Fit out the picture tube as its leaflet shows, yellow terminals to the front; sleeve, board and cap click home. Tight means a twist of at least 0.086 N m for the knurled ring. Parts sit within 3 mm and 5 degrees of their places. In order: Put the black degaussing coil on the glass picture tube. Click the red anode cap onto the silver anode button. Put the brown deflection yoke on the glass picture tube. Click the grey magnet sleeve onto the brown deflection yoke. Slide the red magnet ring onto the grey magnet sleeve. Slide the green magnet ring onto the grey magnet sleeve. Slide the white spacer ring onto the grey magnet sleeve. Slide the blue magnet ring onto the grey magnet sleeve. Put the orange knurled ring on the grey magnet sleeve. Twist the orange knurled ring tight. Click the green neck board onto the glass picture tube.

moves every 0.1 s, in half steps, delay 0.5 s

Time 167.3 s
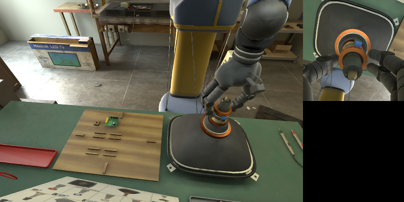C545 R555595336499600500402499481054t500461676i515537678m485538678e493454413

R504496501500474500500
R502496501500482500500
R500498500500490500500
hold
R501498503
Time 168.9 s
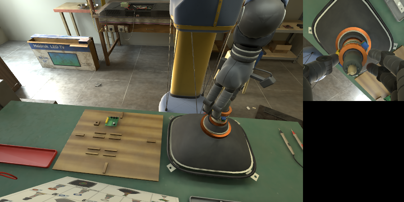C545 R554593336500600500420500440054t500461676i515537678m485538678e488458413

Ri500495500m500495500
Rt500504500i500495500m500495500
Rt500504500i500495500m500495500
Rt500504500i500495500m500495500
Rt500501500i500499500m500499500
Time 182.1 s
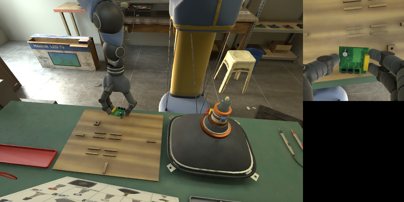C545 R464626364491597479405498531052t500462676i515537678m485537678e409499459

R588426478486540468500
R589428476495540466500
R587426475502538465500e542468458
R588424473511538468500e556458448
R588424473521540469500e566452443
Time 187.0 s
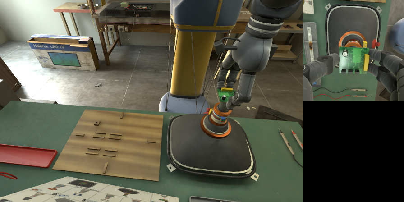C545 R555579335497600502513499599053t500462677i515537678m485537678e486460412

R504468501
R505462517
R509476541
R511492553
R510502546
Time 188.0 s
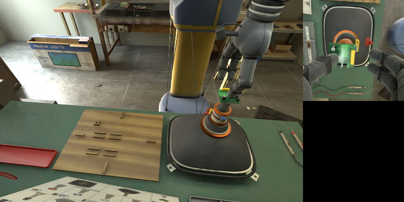C545 R556574343497600501513499599057t500460677i515539678m485539678e482456415

R503498503
R503502503e505502498
R501506503
R502508501
R502508501
R503510503
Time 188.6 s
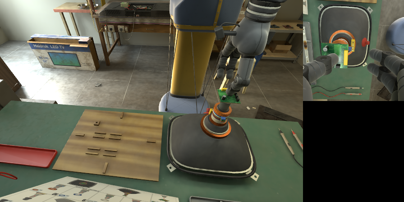C545 R556575345496600502513499599057t500460677i515539678m485539678e481457415

R503512503
R503516503t500498501
R501516503
hold
hold
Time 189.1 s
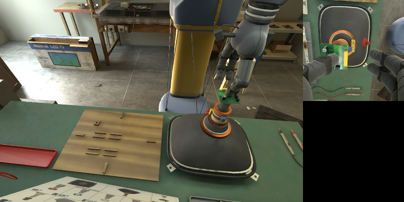C545 R556576345496600501513499599056t500460676i515539678m485539678e481457415

R502488505504500499500
R501464511501500498500t500496502
R496454541491500497500t500499501
R490460577479500495500t500501500e418472552
R485474592470500494500
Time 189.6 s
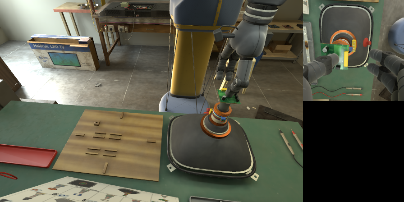C545 R556577345497600499513501599056t500461676i515539678m485539678e481457415

R487480591468498493500t500501499
R489484585471498492500
R490486583473500493500e425496552
R492488573479500495500e443496544
R495490557487500495500e459498532
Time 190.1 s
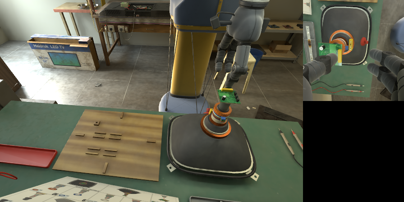C545 R555570352499600492513508599059t500458677i515539678m485539678e471452422

R498494531494500498500
R501496511
hold
hold
hold
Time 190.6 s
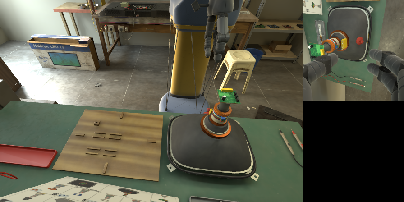C545 R552566374504594465514534593058t500459677i515539678m485539678e452449436

hold
R501498504
hold
hold
hold
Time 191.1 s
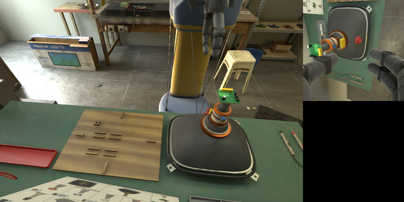C545 R551565377505593463514536592058t500459677i515539678m485539678e450448439

hold
hold
hold
hold
hold
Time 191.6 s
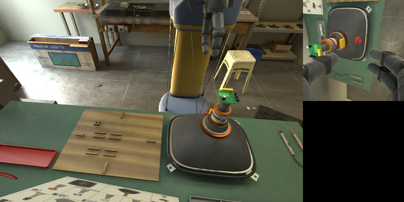C545 R551565378505593463514536592058t500459677i515539678m485539678e449449439

hold
hold
hold
hold
hold
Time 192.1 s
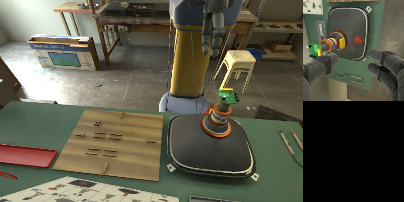C545 R551565378505593463514536592058t500459677i515539678m485539678e449449439

done
